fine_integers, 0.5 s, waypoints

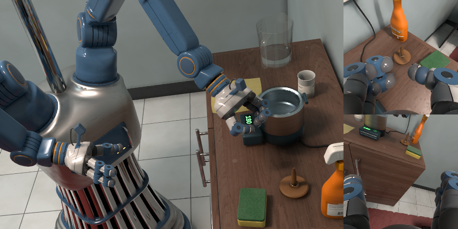R 427 -100 128, 70 64 -33, 72 -64 27, 115, tips 0 -72 116, 15 70 117, -15 70 117. L 661 189 166, 82 2 -57, 3 -100 0, 19, tips 0 21 108, 15 -20 109, -15 -20 110. Camera 1212 -428 940, -63 43 -65, 68 71 -18
42658,-10022,12815,-20575,-11677,-16460,11460,0,-7163,11576,1529,7044,11744,-1530,7044,11744,66060,18871,16587,-27750,-359,-14499,1870,0,2146,10789,1523,-1978,10901,-1522,-1990,10967

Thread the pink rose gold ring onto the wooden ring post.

done
